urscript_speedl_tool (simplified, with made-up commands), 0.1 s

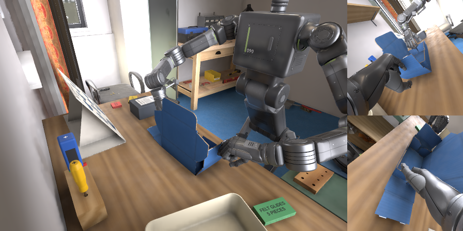R -23 502 748, -7 99 13, 57 14 -81, 0, tips 64 95 80, 23 81 104, 4 84 112, -13 77 106, -31 68 91. L 180 462 493, -38 88 27, 72 47 -51, 22, tips 15 -22 124, 15 -73 126, 6 -43 74, -10 -40 66, -21 -39 60. Base. Camera 553, 0 51 86, 100 0 0

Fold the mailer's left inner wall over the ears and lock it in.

right: speedl(in_tool([-0.002, 0.003, 0.000, 0.00, 0.00, 0.00]), a=5)
right: rq_move(255)
right: set_thumb([0.000, 0.000, 0.000])
right: set_index([0.000, 0.000, 0.000])
right: set_middle([0.000, 0.000, 0.000])
right: set_ring([0.000, 0.000, 0.000])
right: set_little([0.000, 0.000, 0.000])
left: speedl(in_tool([0.003, -0.126, 0.053, 0.00, 0.20, 0.36]), a=5)
left: rq_move(196)
left: set_thumb([0.000, 0.000, 0.000])
left: set_index([0.000, 0.000, 0.000])
left: set_middle([0.000, 0.000, 0.000])
left: set_ring([0.000, 0.000, 0.000])
left: set_little([0.000, 0.000, 0.000])
set_base([0.000, 0.000, 0.00])
